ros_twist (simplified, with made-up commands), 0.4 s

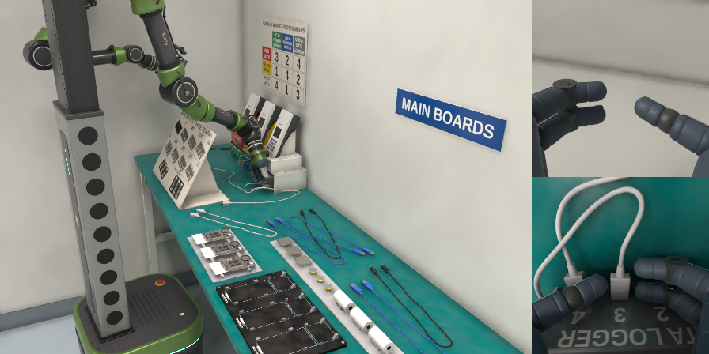R 483 -231 817, 11 -1 -99, 8 100 0, 22, tips 0 -20 129, 12 20 131, -12 20 131. L 392 237 1263, 98 4 19, 19 1 -98, 23, tips 0 20 130, 12 -20 130, -12 -19 130. Base. Camera -414 -1726 1557, 49 79 -38, 85 -52 0

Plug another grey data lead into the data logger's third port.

right_twist: {linear: {x: -0.046, y: 0.006, z: 0.058}, angular: {x: 0.00, y: 0.00, z: 0.00}}
right_gripper: {position: 0.028}
right_thumb: {thumb_x: 0.000, thumb_y: -0.003, thumb_z: 0.000}
right_index: {index_x: 0.000, index_y: 0.000, index_z: 0.000}
right_middle: {middle_x: 0.000, middle_y: 0.000, middle_z: 0.000}
left_twist: {linear: {x: 0.001, y: -0.001, z: 0.000}, angular: {x: 0.00, y: 0.00, z: 0.00}}
left_gripper: {position: 0.023}
left_thumb: {thumb_x: 0.000, thumb_y: 0.000, thumb_z: 0.000}
left_index: {index_x: 0.000, index_y: 0.000, index_z: 0.000}
left_middle: {middle_x: 0.000, middle_y: 0.000, middle_z: 0.000}
cmd_vel: {linear: {x: 0.000, y: 0.000}, angular: {z: 0.000}}
